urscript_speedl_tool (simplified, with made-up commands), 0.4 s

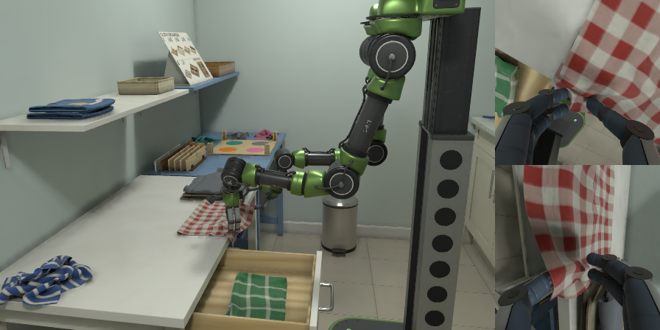R -20 628 1633, -84 54 4, -54 -84 3, 25, tips 0 -22 145, 12 20 147, -12 20 146. L -73 629 1408, 0 100 0, -27 0 96, 22, tips 0 20 146, 12 -20 147, -12 -19 147. Base. Camera 1451, -1 28 96, 100 3 0

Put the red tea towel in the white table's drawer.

right: speedl(in_tool([0.010, -0.036, -0.053, 0.00, 0.00, 0.00]), a=5)
right: rq_move(154)
right: set_thumb([0.000, -0.030, 0.000])
right: set_index([0.000, 0.030, 0.000])
right: set_middle([0.000, 0.030, 0.000])
left: speedl(in_tool([0.001, 0.001, -0.050, 0.00, 0.00, 0.00]), a=5)
left: rq_move(194)
left: set_thumb([0.000, 0.004, 0.001])
left: set_index([0.000, -0.003, 0.000])
left: set_middle([0.000, -0.007, 0.001])
set_base([0.000, 0.000, 0.000])
